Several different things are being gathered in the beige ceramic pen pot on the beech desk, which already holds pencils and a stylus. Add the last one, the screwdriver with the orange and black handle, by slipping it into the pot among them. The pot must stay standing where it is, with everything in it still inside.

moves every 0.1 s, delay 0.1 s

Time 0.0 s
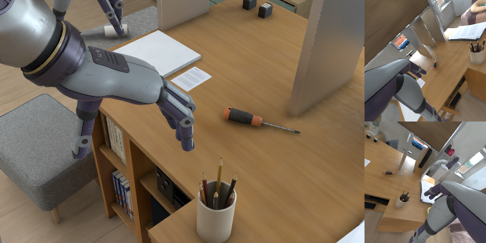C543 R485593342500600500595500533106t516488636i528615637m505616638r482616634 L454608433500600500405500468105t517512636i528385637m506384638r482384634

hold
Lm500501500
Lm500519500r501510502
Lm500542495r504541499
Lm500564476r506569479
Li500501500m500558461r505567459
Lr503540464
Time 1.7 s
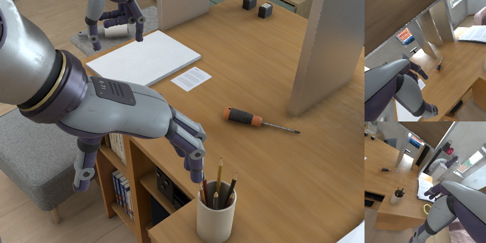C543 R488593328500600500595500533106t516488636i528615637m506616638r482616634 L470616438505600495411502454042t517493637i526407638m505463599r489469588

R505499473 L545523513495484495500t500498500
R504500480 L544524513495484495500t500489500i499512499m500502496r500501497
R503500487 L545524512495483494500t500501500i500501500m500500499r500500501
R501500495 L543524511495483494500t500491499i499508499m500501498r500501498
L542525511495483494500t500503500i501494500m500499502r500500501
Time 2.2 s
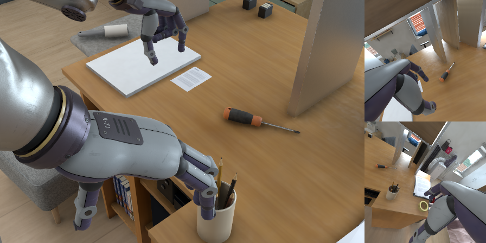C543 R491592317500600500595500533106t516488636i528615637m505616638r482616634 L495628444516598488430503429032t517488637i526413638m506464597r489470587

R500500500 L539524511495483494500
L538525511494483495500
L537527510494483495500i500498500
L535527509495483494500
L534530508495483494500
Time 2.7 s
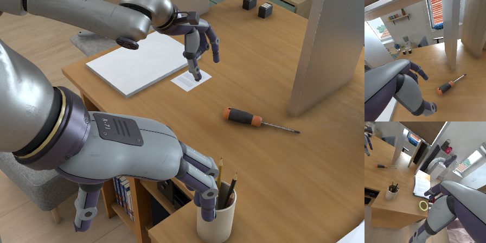C543 R491592316500600500595500533106t516488636i528615637m506616638r482616634 L517643450530594484456499410036t517489637i526409638m505463598r489470588

L531532509495483495500
L527534507496485496500
L521532505497489496500
L513527503498493497500
L507522502
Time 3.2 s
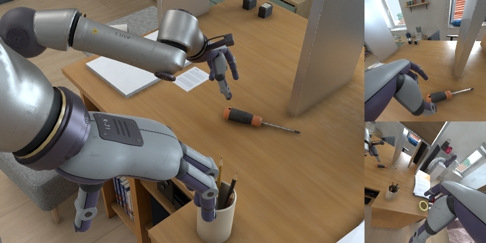C543 R491593317500600500595500533106t516488636i528615637m505616638r482616634 L531660454541590485480493402037t517489637i526409638m505463598r489470588

L503514501
L501506500
hold
hold
L501501500i500501500
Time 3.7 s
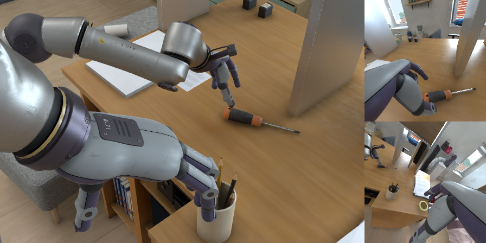C543 R491593316500600500595500533106t516488636i528615637m505616638r482616634 L533665454541590486481493402037t517489637i526409638m505463598r489470588

L503507502t500496500i500505500
L506516503
L506525503i500505500
L504529502t500497500i500504500
L502528502t500497500
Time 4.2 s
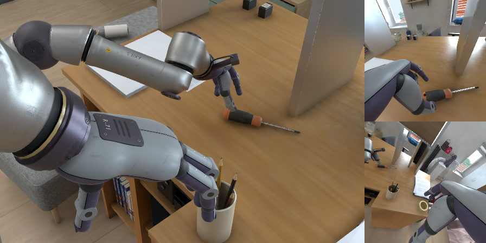C543 R491593316500600500595500533106t516488636i528615637m505616638r482616634 L535673455541590486481493402030t517486637i526414638m506463598r489470588

L501523500t500497500
L501516500t500499500i500503500
L500512500t500494499i499508499m500501497r500500498
L500506501t500499500i500499500m500501500r500500501
Lm500500501
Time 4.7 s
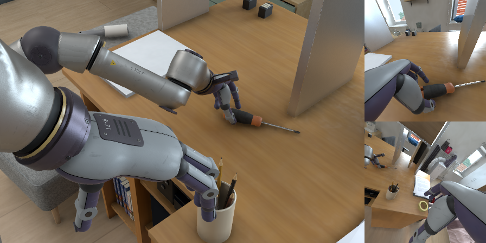C543 R491593316500600500595500533106t516488636i528615637m506616638r482616634 L535683455541590486481493402021t517481637i525421638m505464597r489470587

hold
hold
L500501499t500497500i500503500
L500502500t500494500i500505500
L500503500
Lt500495500i500505500
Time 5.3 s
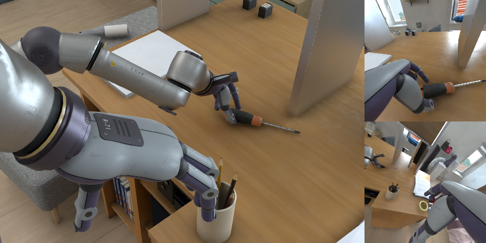C543 R491593316500600500595500533106t516488636i528615637m506616638r482616634 L535683455541590486481493402021t517479637i525419638m505464599r489470588

Lt500495500i500505500
Lt500495500i500505500
Lt500495500i500505500
Lt500495500i500505500
Lt500494499i499506499m500500499r500500499
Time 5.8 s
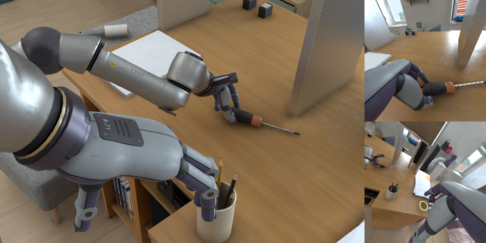C543 R491593316500600500595500533106t516488636i528615637m506616638r482616634 L535684455541590486481493402011t517472637i525426638m506464599r489470588

Lt502480494i499519494m500502496r500501496
Lt503468488i497530487m500502495r500502495
Lt504465486i497534484m500502495r500501495
Lt505464486i497536483m500502495r500501495
Lt507465486m500502495r500501495
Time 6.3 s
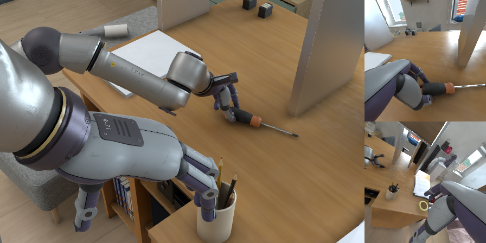C543 R491593316500600500595500533106t516488636i528615637m506616638r482616634 L535684455541590486481493402005t514469636i524428638m505466594r489471584

Lt509465486m500502495r500501495
Lm500502495r500501495
L500500500t510465486m500501495r500501495
L499493499m500501495r500501495
L499484499m500501495r500500496
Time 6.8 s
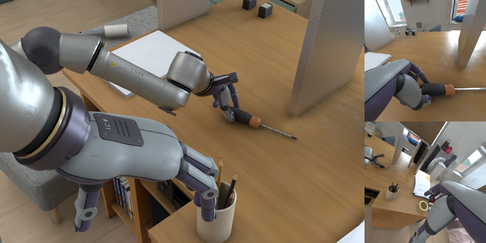C543 R491593316500600500595500533106t516488636i528615637m506616638r482616634 L535684455541590486481493402004t512468636i524428638m505468587r489473576

L498473497500502501500t510465486m500501495r500499497
L496465495501504502500
L492457490503508505500t511465486m500500497r500499498
L490453486505513508500
L488456483506515510500i497536483m500499498
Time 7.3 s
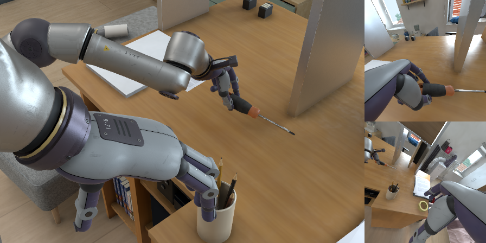C543 R491593317500600500595500533106t516488636i528615637m505616638r482616634 L533668453537592485475494403003t512468636i524428638m505469581r489472571

L487460481506515510500
L487462479507515509500
L487466479508515508500t512464485
L487467478508515508500
L487469478508515508500
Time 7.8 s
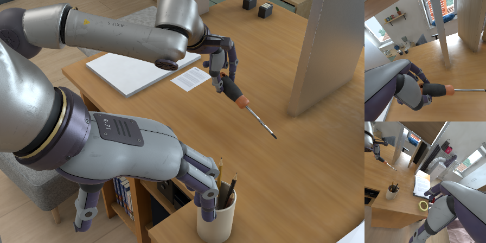C543 R491593316500600500595500533106t516488636i528615637m506616638r482616634 L525647442517598490450500414004t513469637i524429638m505468579r489472570

L487472477508515507500
L488473477509515506500
L489474477509514506500
L488475477509514505500
L488476475510515505500
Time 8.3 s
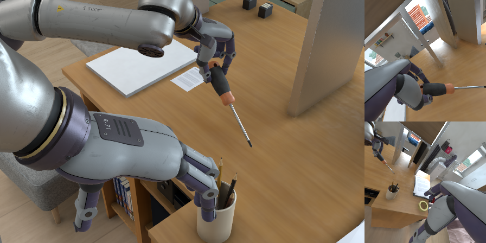C543 R491593316500600500595500533106t516488636i528615637m505616638r482616634 L518632431503600504427505432004t515469637i524428638m505468579r489472570

L489477475510515505500
L490479475510515504500
L490479476510515503500
L491479476510515502500
L491481476510515502500
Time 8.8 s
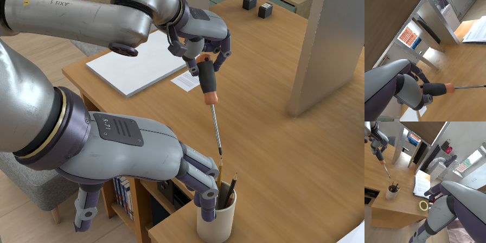C543 R491593317500600500595500533106t516488636i528615637m506616638r482616634 L512620419499598522412510454004t515469637i524428638m505468579r489472570

L491481476511514501500
L492482475511515500500
L493483476510515500500
L494484476510515499500
L494485476510514499500
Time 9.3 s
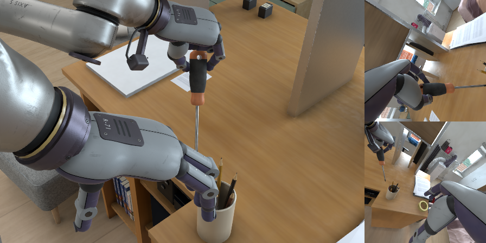C543 R491593317500600500595500533106t516488636i528615637m506616638r482616634 L508609405507590543402515486004t515469637i524428638m505468579r489472570

L494485476510514498500
L495486476510515497500
L495487476510515497500
L496488476510515496500
L497489476510515495500
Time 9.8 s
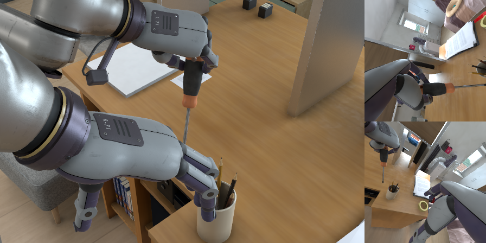C543 R491593317500600500595500533106t516488636i528615637m505616638r482616634 L506600392525579556403518517004t516469637i524428638m506468579r489472570

L497489475510515495500
L499491475509515495500
L500492476508515494500
L501493476508515493500
L501496478507513494500
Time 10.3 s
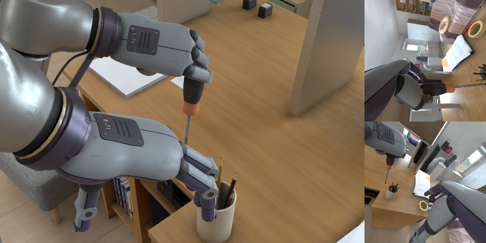C543 R491593316500600500595500533106t516488636i528615637m506616638r482616634 L506595381545566559412521543004t516469637i524428638m505468579r489472570

L502499480506510495500t510464485i497536482
L502499482503506497500
L502501484501503499500
L501500490
hold
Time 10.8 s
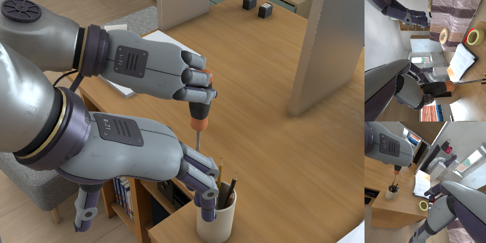C543 R491593316500600500595500533106t516488636i528615637m505616638r482616634 L507593368562555556424523561005t519470637i524428638m505468579r489472570

L500500500
hold
L501500501
L504500506
L509502512502500499500t505463485
L513509517504500499500
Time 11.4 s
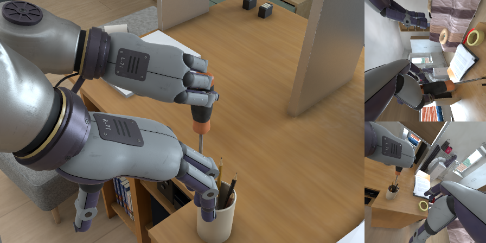C543 R491593316500600500595500533106t516488636i528615637m506616638r482616634 L508593368562555556424523561005t519470637i524428638m506468579r489472570

L515518518506500499500
L511527513505500499500
L506533504503500499500
L503537501502500499500
L503538500
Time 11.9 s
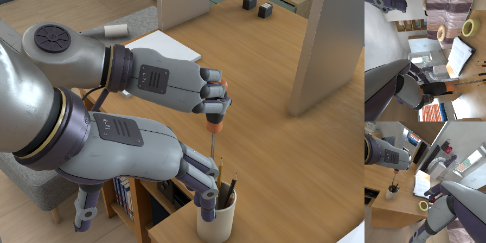C543 R491593316500600500595500533106t516488636i528615637m506616638r482616634 L514602375563550560425519563005t518470637i524428638m506468579r489472570

L501536499
L501536499
L501536499
L501537499
L500533499
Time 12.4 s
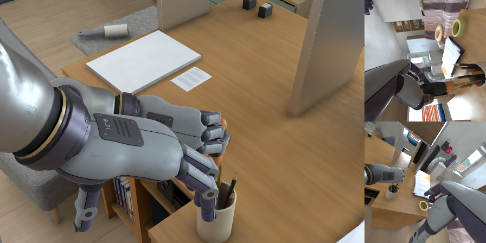C543 R491593316500600500595500533106t516488636i528615637m505616638r482616634 L515624375563549561425519563005t518470637i524428638m505468579r489472570

L501528498
L501523499
L500516499
L500509499
L500503500
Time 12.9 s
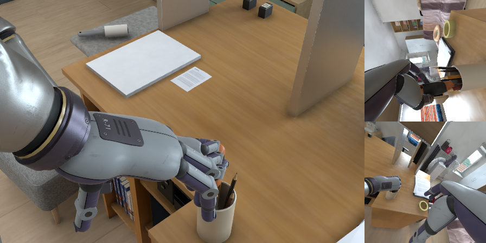C543 R491593317500600500595500533106t516488636i528615637m505616638r482616634 L515638374563549561425519563005t518470637i524428638m506468579r489472570

hold
hold
L500500500t505464485i497536483
L500502500
L500505499
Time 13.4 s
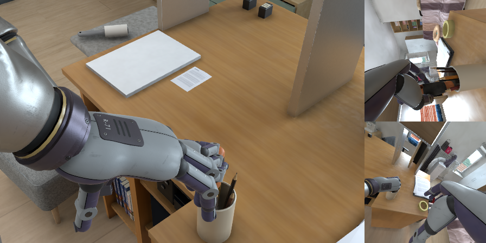C543 R491593316500600500595500533106t516488636i528615637m505616638r482616634 L515639374563549561425519563005t518470637i524428638m506468579r489472570

L500506499
L500505500
L500505500
L500500500
hold
